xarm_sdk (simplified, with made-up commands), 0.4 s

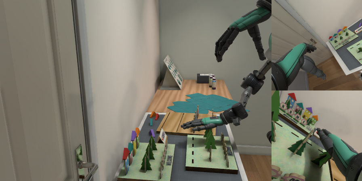R 437 10 52, 38 0 -93, 93 -1 38, 30, tips 56 104 74, 27 144 96, 4 153 102, -17 145 98, -40 123 85. L 348 430 506, 0 0 -100, -100 -1 0, 96, tips 15 12 123, 21 -106 124, 4 -106 125, -13 -107 122, -28 -104 102. Base. Camera 485 1252 621, 20 -95 -25, -98 -20 -4
right.set_servo_cartesian([436.7, 10.3, 52.2, 157.8, -0.3, 89.4])
right.set_gripper_position(264)
right.move_thumb(55.7, 103.7, 74.3)
right.move_index(27.1, 143.6, 96.4)
right.move_middle(4.1, 153.3, 102.0)
right.move_ring(-17.4, 144.7, 97.8)
right.move_little(-39.8, 123.0, 85.4)
left.set_servo_cartesian([348.3, 430.3, 506.2, -179.8, 0.1, -89.6])
left.set_gripper_position(850)
left.move_thumb(15.0, 12.0, 123.1)
left.move_index(21.1, -105.7, 124.2)
left.move_middle(4.0, -106.2, 125.3)
left.move_ring(-12.5, -106.9, 121.5)
left.move_little(-28.2, -104.4, 102.2)
base.move(0.0, 0.0, 0.0)

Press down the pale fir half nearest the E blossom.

right.set_servo_cartesian([437.9, 10.6, 35.7, 157.7, -0.3, 89.4])
right.set_gripper_position(261)
right.move_thumb(55.7, 103.9, 74.3)
right.move_index(27.0, 143.1, 97.2)
right.move_middle(4.1, 152.9, 102.4)
right.move_ring(-17.3, 144.9, 97.7)
left.set_servo_cartesian([348.3, 430.4, 506.2, -179.8, 0.1, -89.6])
base.move(0.0, 0.1, 0.0)
